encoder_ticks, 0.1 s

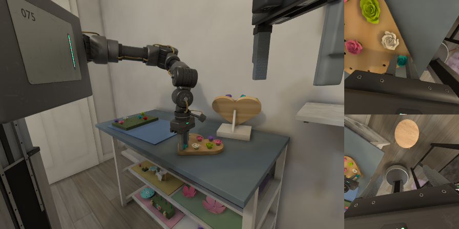R joints 126 22 -125 88 -72 34 152, 574 -234 336, 0 0 -100, 0 -100 0, 110. L joints 85 24 -112 103 -67 -9 123, 474 180 35, 0 0 -100, -70 -71 0, 23. Torso joints 768. Camera 411 -453 345, 3 97 -26, 100 -4 -5
3483,2294,630,3048,1232,2434,3772,110,3020,2323,771,3221,1281,1942,3451,23,768

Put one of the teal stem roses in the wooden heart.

3483,2294,630,3048,1232,2434,3772,110,3021,2323,772,3221,1280,1943,3452,38,768
